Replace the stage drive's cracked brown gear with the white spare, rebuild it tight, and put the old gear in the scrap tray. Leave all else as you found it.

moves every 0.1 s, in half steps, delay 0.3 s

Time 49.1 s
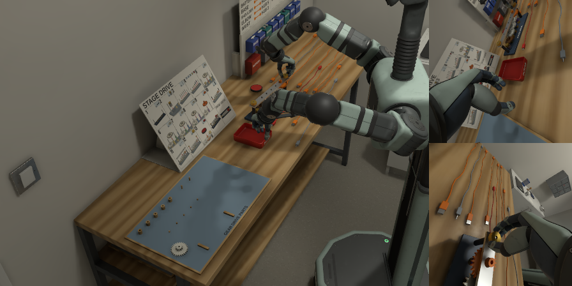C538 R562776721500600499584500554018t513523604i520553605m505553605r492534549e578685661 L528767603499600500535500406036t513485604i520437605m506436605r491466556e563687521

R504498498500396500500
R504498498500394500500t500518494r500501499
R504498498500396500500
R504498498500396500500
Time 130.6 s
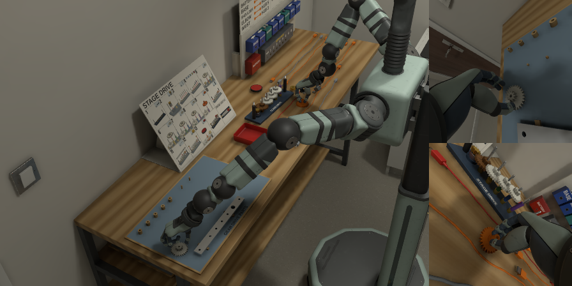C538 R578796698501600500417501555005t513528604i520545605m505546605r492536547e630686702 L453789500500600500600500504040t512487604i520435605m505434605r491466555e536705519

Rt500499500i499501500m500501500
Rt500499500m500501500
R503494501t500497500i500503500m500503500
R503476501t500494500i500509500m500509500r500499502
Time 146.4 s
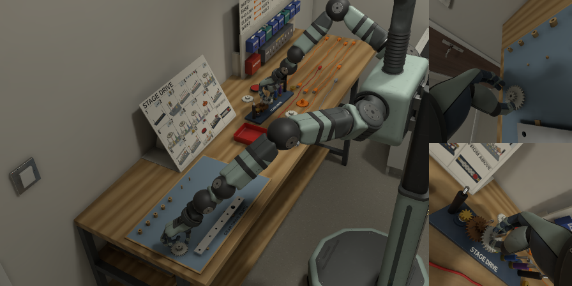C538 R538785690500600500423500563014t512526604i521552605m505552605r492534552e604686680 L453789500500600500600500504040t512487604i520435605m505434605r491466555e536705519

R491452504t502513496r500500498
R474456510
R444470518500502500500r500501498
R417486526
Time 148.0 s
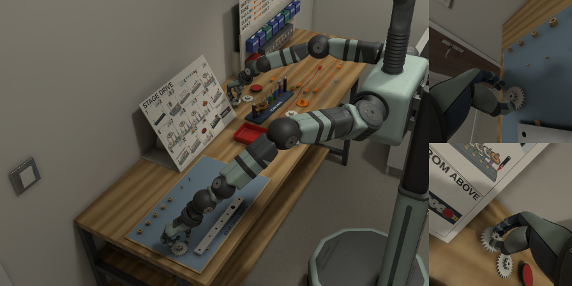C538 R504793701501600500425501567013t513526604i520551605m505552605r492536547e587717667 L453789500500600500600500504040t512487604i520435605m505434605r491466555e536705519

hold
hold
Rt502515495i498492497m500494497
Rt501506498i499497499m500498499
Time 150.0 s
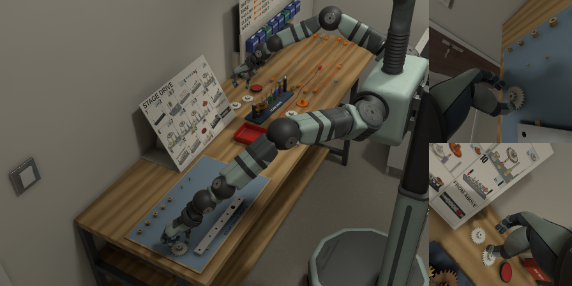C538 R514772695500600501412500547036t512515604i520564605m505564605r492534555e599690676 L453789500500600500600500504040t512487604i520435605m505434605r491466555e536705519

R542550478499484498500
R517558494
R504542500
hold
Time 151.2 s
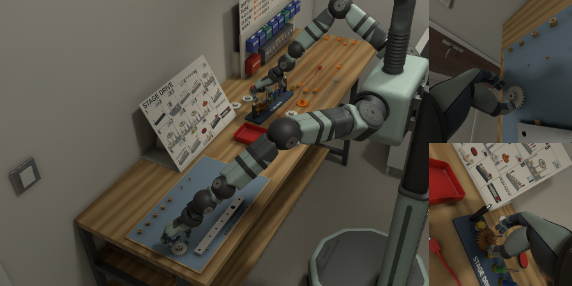C538 R533783683500600500403500525036t512515604i520563605m505563605r492534555e607685683 L453789500500600500600500504040t512487604i520435605m505434605r491466555e536705519

R503518501500490500500i500495500m500496500
R503514501t500504500i500495500m500496500
Rt500504500i500495500m500496500
Rt500504500i500495500m500496500
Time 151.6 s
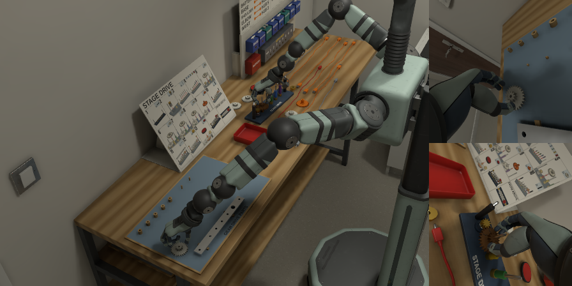C538 R533786683500600500400500508025t512520604i520557605m505558605r492534555e608687686 L453789500500600500600500504040t512487604i520435605m505434605r491466555e536705519

Rt500499500i500499500m500496500
R504502500500500500500m500498500
Rt501508498i499495498m500498499r500500499
Rt502517495i499491497m500495497r500500497
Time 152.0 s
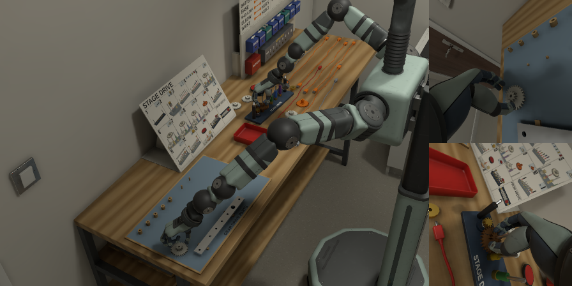C538 R533787683500600500400500506018t512522605i520553606m505554605r492534555e607689686 L453789500500600500600500504040t512487604i520435605m505434605r491466555e536705519

R504498500t502522493i498489496m500492496
R504480500
R503460501t502518494r500500498
R503448501i498490497m500491496r500500498
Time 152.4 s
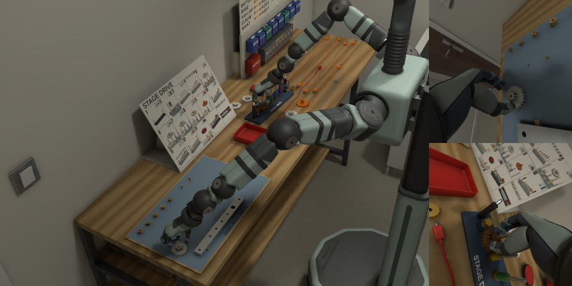C538 R533788683500600500400500505016t512523604i520552605m505552605r492534554e607689686 L453789500500600500600500504040t512487604i520435605m505434605r491466555e536705519

R504446498r500500498
R501446493500502500500
R496450482500504500500r500500498
R487464449500508500500
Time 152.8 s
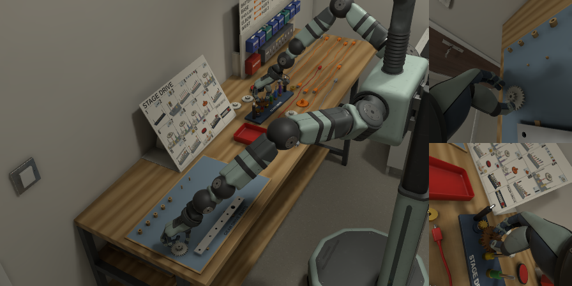C538 R533781683500600500400500506014t512525604i520551605m505553605r492534551e610684685 L453789500500600500600500504040t512487604i520435605m505434605r491466555e536705519

R475482415500510500500e469492448
R470494395500510500500r500501498
R469498393500512500500
R469498393501512502500
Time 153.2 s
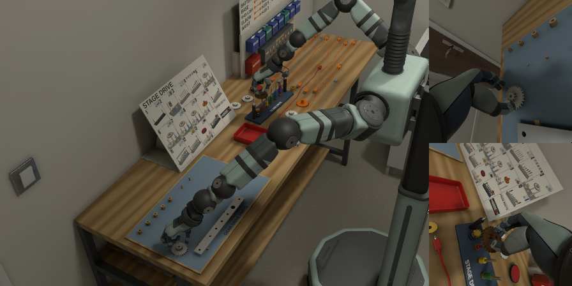C538 R531771678500600500400500509014t512525604i520551605m505553605r492534549e611678680 L453789500500600500600500504040t512487604i520435605m505434605r491466555e536705519

R473504398501510502500
R479530415500512500500r499501499
R483560437500512500500e451558457
R491576467500510500500e455574493
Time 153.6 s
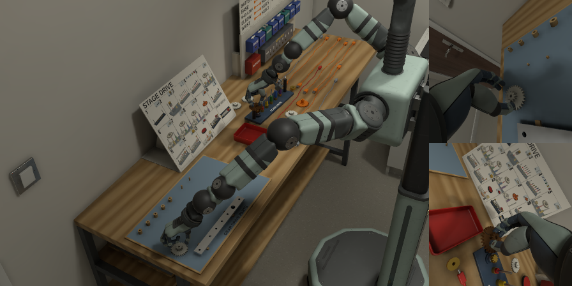C538 R523770655500600500402500517014t512525604i520551605m505553605r492535548e602678665 L453789500500600500600500504040t512487604i520435605m505434605r491466555e536705519

R498580490500508500500e462578514
R503562501499506503500e475560512
R505544502e483546510
R504536500e486544513
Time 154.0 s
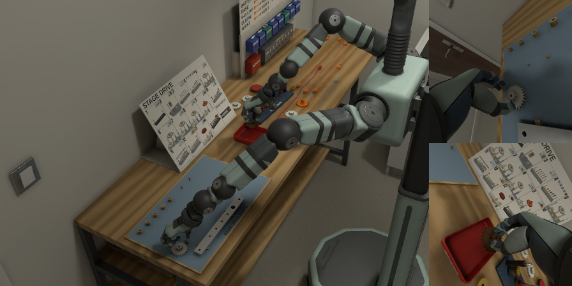C538 R519781641500600500403500525014t512525604i520551605m505553605r491536547e593688657 L453789499500600500600500504040t512487604i520435605m505434605r491466555e536705519

R504532500
R503520501
hold
hold
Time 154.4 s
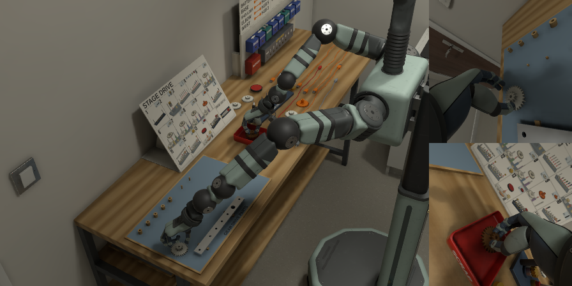C538 R519793641500600500404500528014t512525604i520551605m505553605r491536547e589699660 L453789500500600500600500504040t512487604i520435605m505434605r491466555e536705519

hold
hold
Rt501513496i499493497m500493497 L504508500500496500500t500498500i500501500m500502500
Rt500504499i500497499m500498499 L504520500500494500500t500495500i500505500m500505500
Rt500499500i500501500m500501500 L504524500
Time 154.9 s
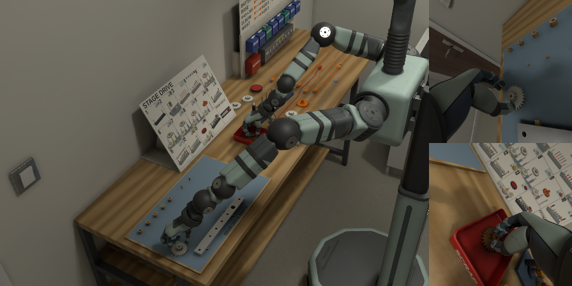C538 R519796641499600500404499528014t512525604i520551605m505553605r491536547e588701660 L453789500500600500600500504040t512487604i520435605m505434605r491466555e536705519

L504520500t500496500m500505500
R503498501i499501500m500501500 L504510503t500496500i500504500m500505500
R503494501t501500500i499501500m500501500 Li500504500m500505500
R504474503500502500500t500498500i500503500m500503500 Lt500496500m500505500
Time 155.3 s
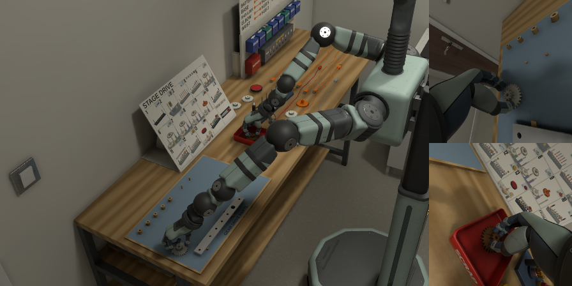C538 R519796641499600500404500528016t512524604i521551605m505553605r491536547e588701660 L453793500500600500600500507032t512483604i520439605m505438605r491466555e536707520

R503448501t500493500i500509500m500507500r500499502 Lt500496500i500504500m500505500
R502426499500504500500t500490500i500512500m500510500r500499504 Lt500496500m500505500
R503414501500508500500t500494500i500508500m500506500r500500505 Lt500496500i500504500m501500500
R504408505500510500500r501499505 Lt500501500i500504500m500499500
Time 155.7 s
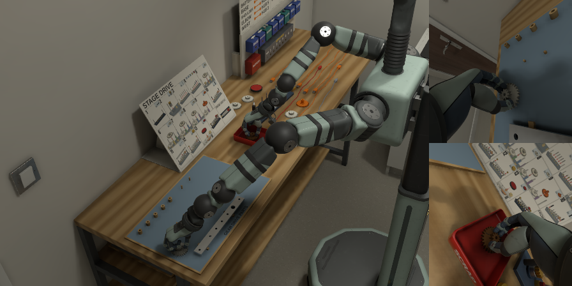C538 R519794641500600500404500529019t512522604i520554606m505556605r491536547e589699660 L453794500500600500600500507024t512480604i520443605m505444605r491466555e535708520

R506414513500510500500r501499504 Lt500501500
R517436545500512500500r500499503 Lt500496499i499500500m500503499
R531462578500512500500r500499502 Lt501488497i499503499m500506498r500500498
R537482600500512500500e535486563 Lt502480494i499506498m500509497
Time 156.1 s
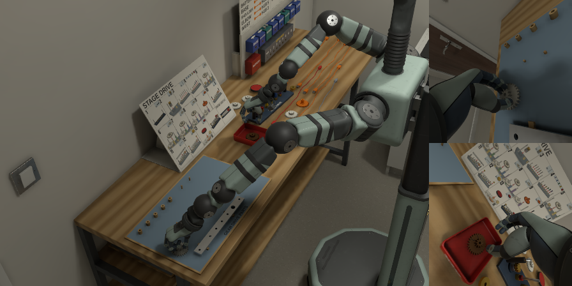C538 R519776641499600500406499533036t512515604i520564606m505564605r491535552e593688660 L453794500500600500600500507019t513478605i520447605m505446605r491466555e535708520

R537494606500512500500r500500501e534494566 L505496502t502480493i499508497m499509496r500500497
R538500604499510498500e536498562 L504476500t502481494i499509497m499509496
R538498604500510500500e539498559 L502454499501502502500t501484495m500510496r500500498
R540498603500512500500e539502554 L503432501501504502500r500500498
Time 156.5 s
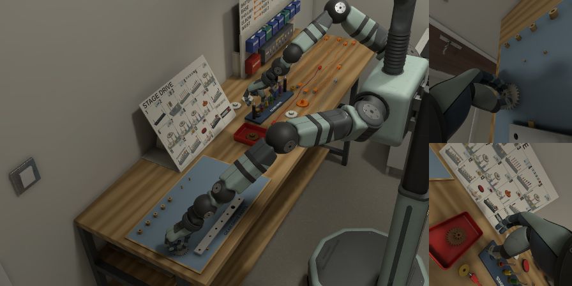C538 R524767656499600500409499541036t512515604i520564606m505564605r492534555e601681669 L453795500500600500600500507016t513475604i520447605m505447605r491466554e535709520

R540498607500512500500e541504554 L505414502500508500500i498509497r500500498
R540500607500510500500e541506549 L506408504500510500500
R539498605502512499500e539508545 L508414512500510500500t501484494m500508497r500499498
R538498604502512499500e540510543 L519436540500510500500
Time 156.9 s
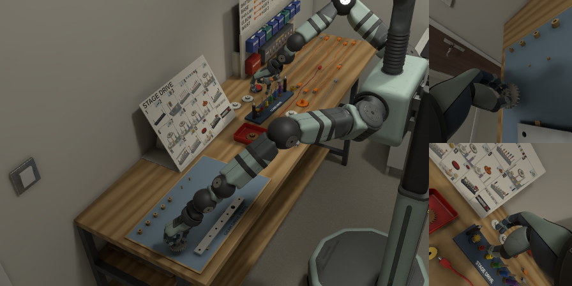C538 R532767678500600500413500549036t512515604i520564606m505564605r492534555e610680682 L453786500499600500600501505013t513473604i521448605m505448605r491466551e537703519

R539500605500512500500 L532460571500512500500
R538500608500510500500 L541478591499512498500r500499498
R538500604500510500500 L545490598499512498500
R534498595501510502500 L546496602500512500500
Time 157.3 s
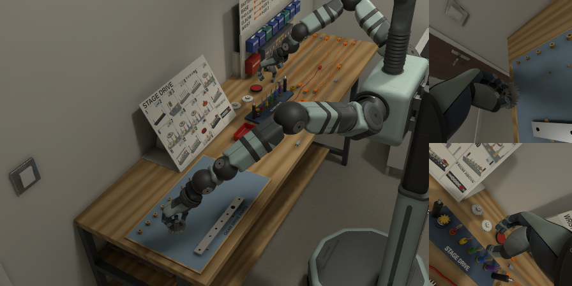C538 R540767701500600500417500556036t512515604i520564606m505564605r492534556e620682693 L455769503499600500600501498013t513473604i520448605m505448605r491465549e542690521

R528498573501508502500 L545498598500512500500
R517498541 L545500598502512499500e515466537
R508498512500502500500 L545500598502510499500e515470537
R503498501 L546498600500510500500
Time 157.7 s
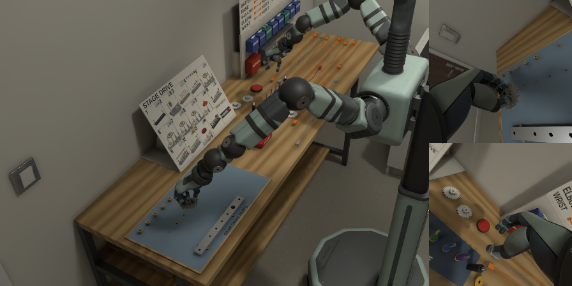C538 R548767723500600500422500562036t512515604i520564606m505564605r492534556e629684700 L464767524499600500599500489013t513473604i520448605m505448605r491464547e546678530

L546498600500512500500
L544498601502512499500
L544498601502512499500
L545498598500512500500
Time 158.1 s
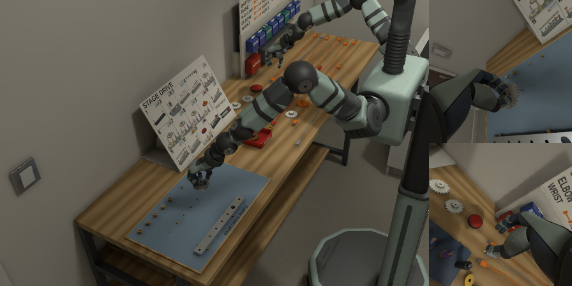C538 R550767728500600500423500564036t512515604i520564606m505564605r492534556e630685701 L473767545499600500598500481013t513473604i520448605m505448605r491464547e549670538

L546498600500512500500
L545498598500510500500
L546498600500512500500
L546498600500512500500
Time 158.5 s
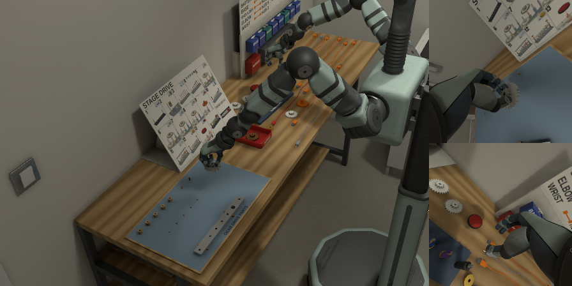C538 R550767728500600500423500564036t512515604i520564606m505564605r492534556e630685701 L483767567500600500596500472013t513473604i521448605m505448605r491464547e552666549

L543498599502512499500
L544500597502512499500
L544500597500510500500
L544498597500510500500
